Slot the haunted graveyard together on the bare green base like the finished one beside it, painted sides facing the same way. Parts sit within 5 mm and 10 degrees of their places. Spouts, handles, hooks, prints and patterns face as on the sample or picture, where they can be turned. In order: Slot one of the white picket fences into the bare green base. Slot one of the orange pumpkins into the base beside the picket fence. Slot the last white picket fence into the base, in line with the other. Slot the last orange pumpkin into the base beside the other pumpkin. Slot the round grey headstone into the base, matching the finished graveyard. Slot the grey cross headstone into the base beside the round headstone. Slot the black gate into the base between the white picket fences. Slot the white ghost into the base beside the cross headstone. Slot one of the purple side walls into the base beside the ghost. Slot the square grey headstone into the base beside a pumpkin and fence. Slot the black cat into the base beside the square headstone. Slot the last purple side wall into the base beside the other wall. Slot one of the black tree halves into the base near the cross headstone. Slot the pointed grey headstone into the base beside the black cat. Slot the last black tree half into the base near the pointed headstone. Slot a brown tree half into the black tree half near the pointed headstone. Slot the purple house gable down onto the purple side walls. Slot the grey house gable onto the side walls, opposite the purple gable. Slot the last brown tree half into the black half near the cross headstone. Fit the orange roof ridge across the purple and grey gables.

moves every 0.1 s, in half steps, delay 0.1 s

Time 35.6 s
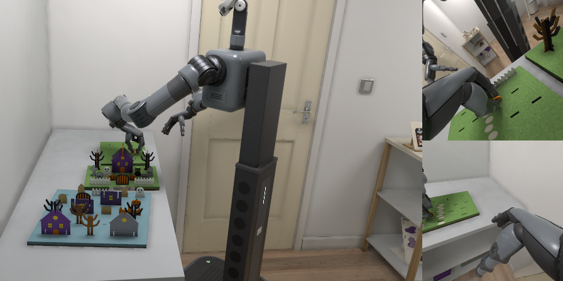C518 R470671789482585451413510549096t517487622i529606623m506607625r482607621e571590835 L429679732507600502403507477012t517469623i525439625m506440624r487458559e446613658

L490436479500496500500t500501500i500497500r500501506
L476432453500486500500r500501505
L466438429500476500500
L457448415500470500500r500500502
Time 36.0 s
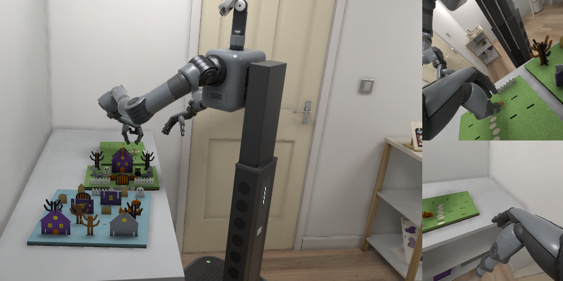C518 R470671789482585451413511549096t517487622i529606623m506607625r482607621e571590835 L426666725507600502405507470021t517472623i525434625m506434625r487460565e445607650

L453458408500466500500
L452466407500464500500
L455472407500462500500
L457476407500462500500
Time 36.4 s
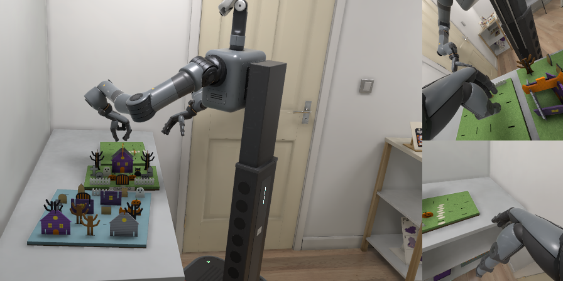C518 R470671789482585451413510549096t517487622i529606623m506607625r482607621e571590835 L416657705505600504416507446021t517472623i525434624m506434625r487460567e449599632

L463480404497462500500
L469484401497462500500
L476488400500464500500e541452445
L486496398500464500500e545448446
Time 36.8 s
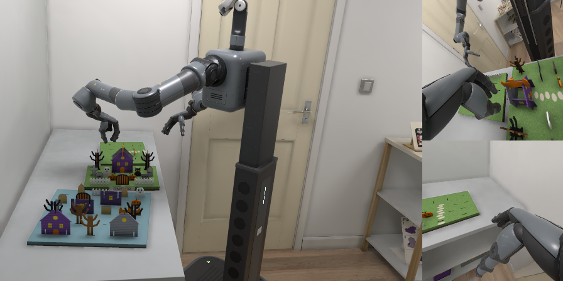C518 R470671789482585451413510549096t517487622i529606623m506607625r482607621e571590835 L408653684504600504435506424021t517472623i525434624m506434625r487460567e457591619

L494502398499462501500
L504508397499462501500
L513512397499464499500
L520518398499464499500
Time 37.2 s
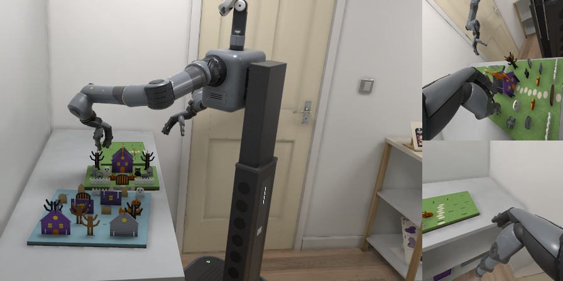C518 R470671789482585451413511549096t517487622i529606623m506607625r482607621e571590835 L408653661502600505459505409021t517472623i525434624m506434625r487460567e469580608

L525522401497464500500
L530528400497462500500
L530532400500462500500e568498477
L528538401500464500500
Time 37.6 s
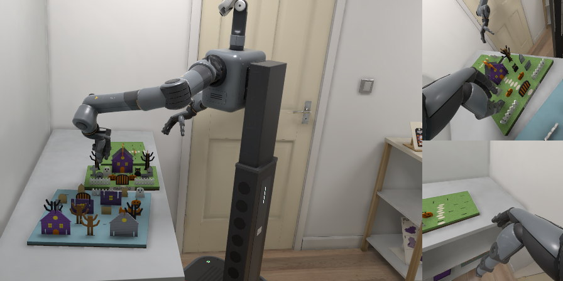C518 R470671789482585451413511549096t517487622i529606623m506607625r482607621e571590835 L413658639501600505486505401021t517472623i525434624m506434625r487460567e483577601

L527544408499468499500
L521554425499476499500
L517558446497488500500
L508548472497496500500
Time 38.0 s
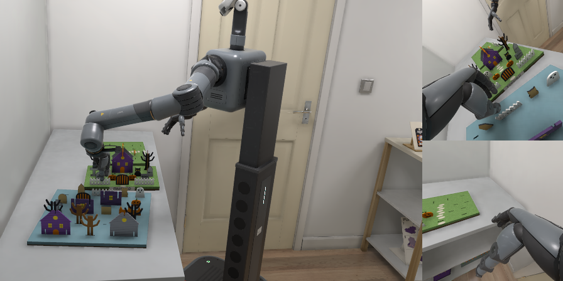C518 R470671789482585451413510549096t517487622i529606623m506607625r482607621e571590835 L418667622500600505506505400021t517472623i525434624m506434625r487460567e494580599

L501532490e493512504
L500516500500500500500e494506503
Le497500500
hold
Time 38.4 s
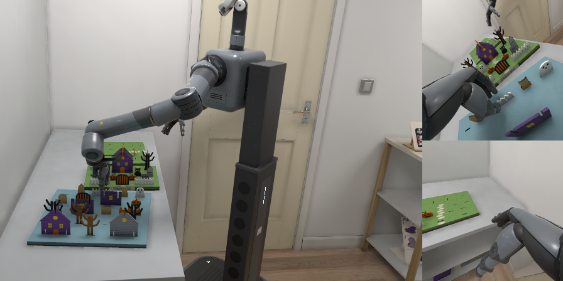C518 R470671789482585451413510549096t517487622i529606623m506607625r482607621e571590835 L419674619500600504508504400021t517472623i525434624m506434625r487460567e493584600

hold
L501508499t500498500i500502500m500503500
L501520499t500496500i500504500m500506500
L500524500t500496500i500504500
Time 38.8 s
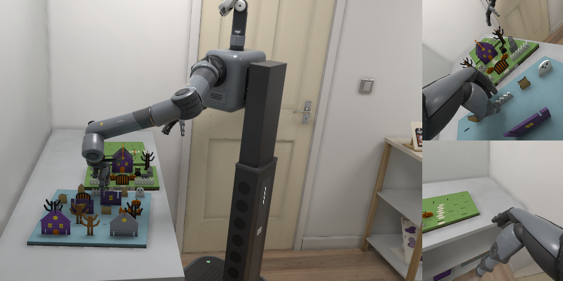C518 R470671789482585451413510549096t517487622i529606623m506607625r482607621e571590835 L420676618500600504508504400019t517471623i525435625m506436625r487460567e493584600

L499522501t500496500i500505500m500506499
L500518500t500496500i500505500m500506499
L500510500t500496500i500505500m500505500
L501506499t500496500i500505500m500504500
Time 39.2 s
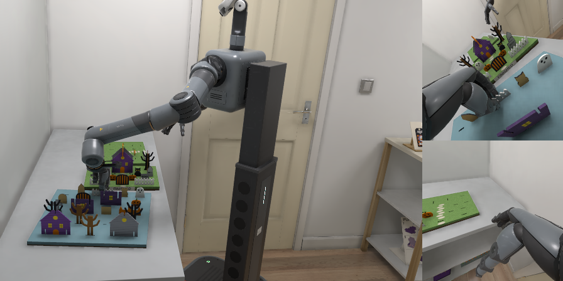C518 R470671789482585451413510549096t517487622i529606623m506607625r482607621e571590835 L419680619500600504508504400007t517466623i525441625m506444624r487460567e492587601

Lt500496500i500505500m500505500
L500500500t500496500i500505500
Lt499500500i500502500m500501500
Lt501489496i500505498m500505497r500500499
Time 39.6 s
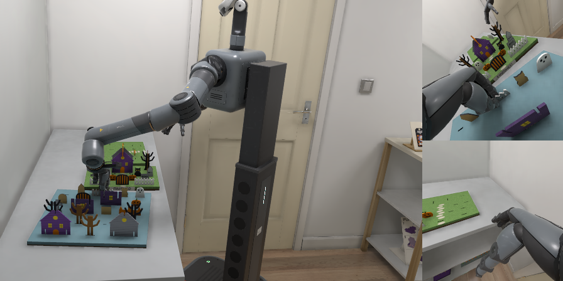C518 R470671789482585451413510549096t517487622i529606623m506607625r482607621e571590835 L420681619500600504508504400000t517463624i524446625m506447625r487460567e492588601

Lt503478491i499510495m500510494r500500497
Lt504471486i499513493m500513491
Lt504473487i499513494m500513492r500500497
L500496500i499514494m500514493r500500497
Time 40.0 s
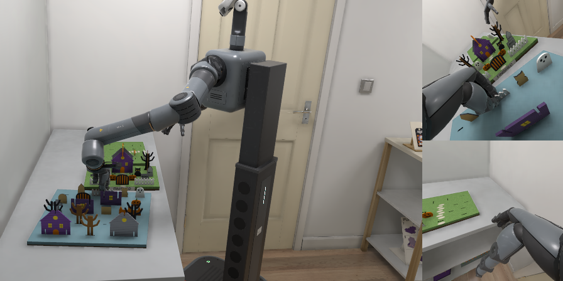C518 R470671789482585451413510549096t517487622i529606623m506607625r482607621e571590835 L420681619500600504508504400000t517460623i524446624m506447624r487460564e492588601

L500486500t504474488m500514493r500500497
L500472503r500500497
L494454514
L484438530500504500500r500499497e494460492
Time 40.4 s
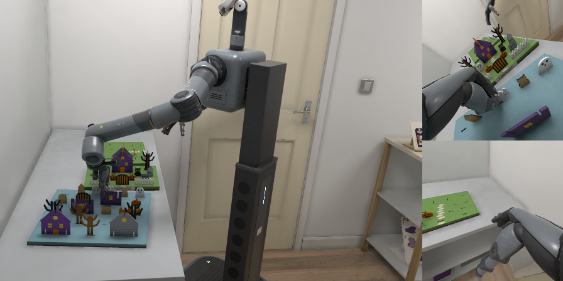C518 R470671789482585451413510549096t517487622i529606623m506607625r482607621e571590835 L419677619500600504508504400000t517460623i524446624m506448624r487460560e493586600

L473438552500516500500e473466499
L463444571500528500500e456480507
L459454578501536501500i499515493r500499498e443490514
L459462578503538500500
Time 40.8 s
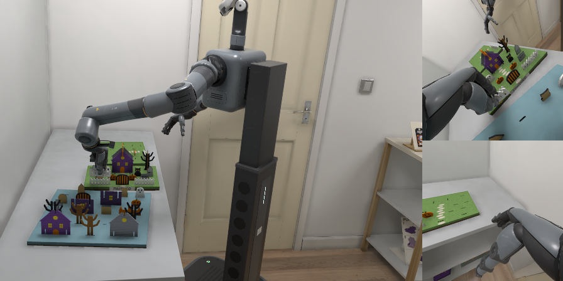C518 R470671789482585451413510549096t517487622i529606623m506607625r482607621e571590835 L413664631500600504494504400000t517460623i524446624m506448624r487459558e488580600

L459466578501538499500
L458468579500538500500
L456470583500538500500
L455470588501536499500
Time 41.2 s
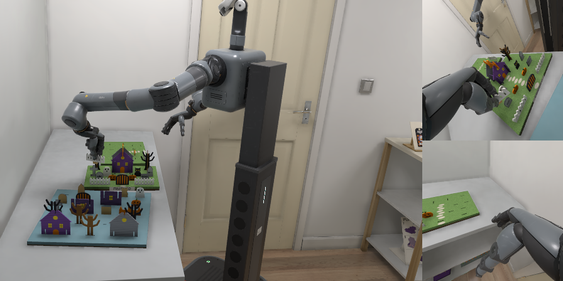C518 R470671789482585451413510549096t517487622i529606623m506607625r482607621e571590835 L404657648502600504465505406000t517460623i524446624m506448624r486458556e473581606

L453468592503536500500
L453468595503536500500
L456472598501536501500
L462474603501536501500
